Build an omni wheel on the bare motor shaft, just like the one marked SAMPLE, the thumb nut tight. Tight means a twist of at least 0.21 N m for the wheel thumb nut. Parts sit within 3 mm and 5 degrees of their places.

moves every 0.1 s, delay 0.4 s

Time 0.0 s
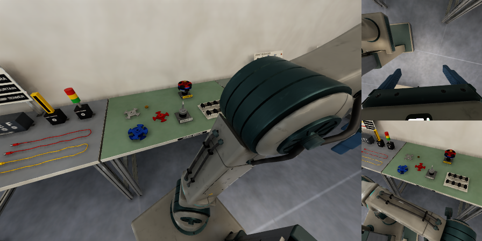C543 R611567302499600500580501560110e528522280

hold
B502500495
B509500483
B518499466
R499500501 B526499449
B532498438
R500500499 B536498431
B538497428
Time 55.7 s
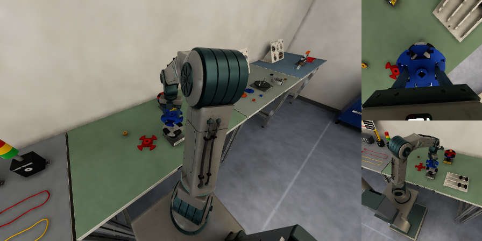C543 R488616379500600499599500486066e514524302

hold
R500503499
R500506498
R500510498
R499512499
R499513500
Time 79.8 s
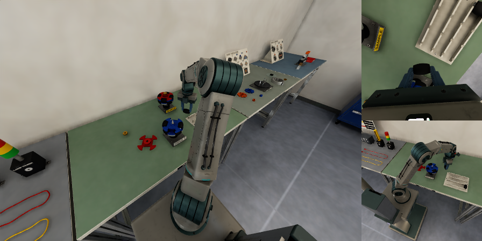C543 R508625406501600500594499466043e526536327

R489509491
R497508497500499501500
hold
hold
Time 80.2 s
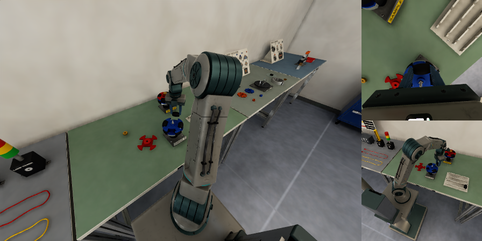C543 R491622394500600500599500485043e520530318

hold
hold
R500503501
R500507501
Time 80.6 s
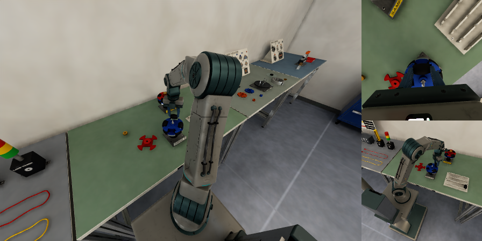C543 R490624392500600500599500486043e519530318

R500510500
R500511500
R500510500
R500509500
R500505500
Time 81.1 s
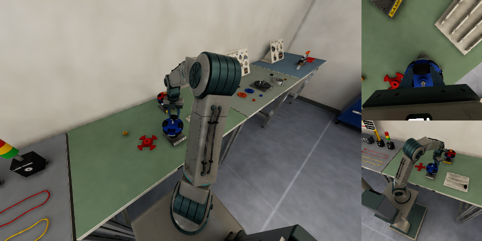C543 R490626392500600500599500486043e519530318

R500502500
hold
R500501500500499500500
hold
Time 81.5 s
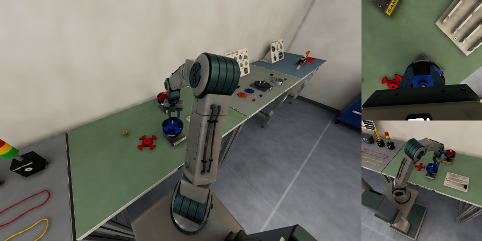C543 R490630392500600500599500486043e520531320

R500500500500500500500
R500501500500500500511
hold
hold
hold
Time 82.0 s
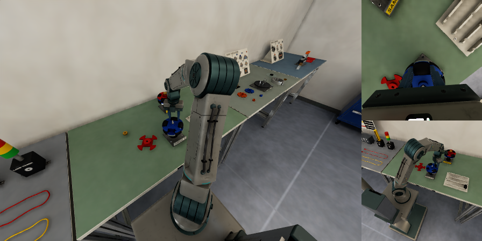C543 R490630392500600500599500487043e520531321

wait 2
R500492500
R503485501500501500500
R516483506500503500500
R531487512500506500500
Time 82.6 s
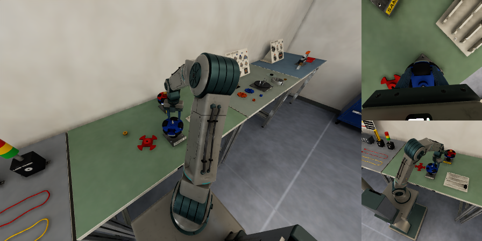C543 R490631392500600500599500487054e520531321

R544495518500510500500
R550504519500513500500e519508510
R553510520500514500500
R554512521500515500500
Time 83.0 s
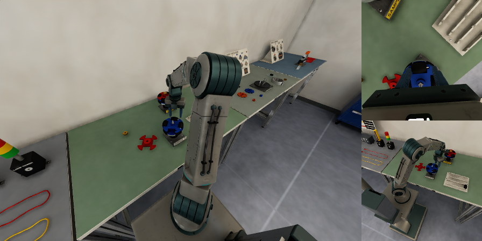C543 R494625394500600500599500484054e520530319

R553512521500515500500
R553513521500515499500
R553513521500515499500
R552512520500515500500
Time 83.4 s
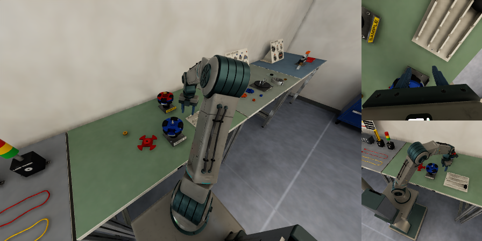C543 R514627402500600500594500466054e526533322

R552512520500515500500e523520517
R553512520501515499500e523523518
R553513521501515499500e521525519
R552513520500515500500e520527520
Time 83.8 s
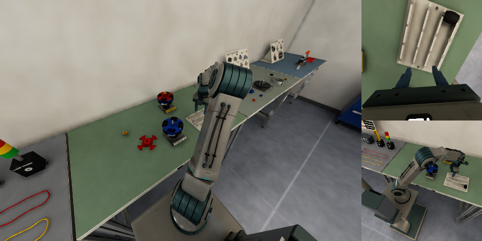C543 R536632411500600499584500446054e534539329

R548514519500514500500e519528519
R541516516501512500500
R526516510501508499500
R512514505
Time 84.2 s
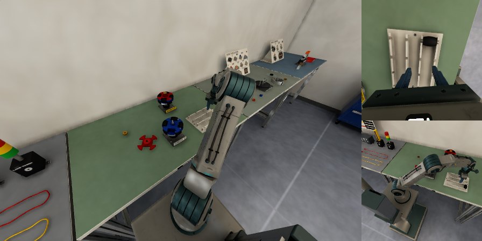C543 R558637419500600500571500429054e543548337

R503509502
R500503500500500500500
hold
hold
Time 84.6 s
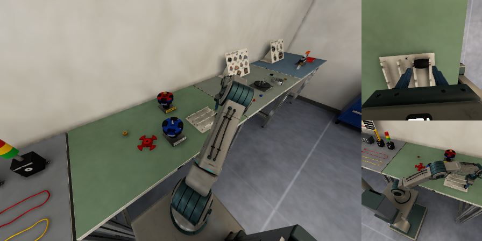C543 R573644425500600500559500420054e550559344

R500500500
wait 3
R500505500
R500510500500499500500
R500513500
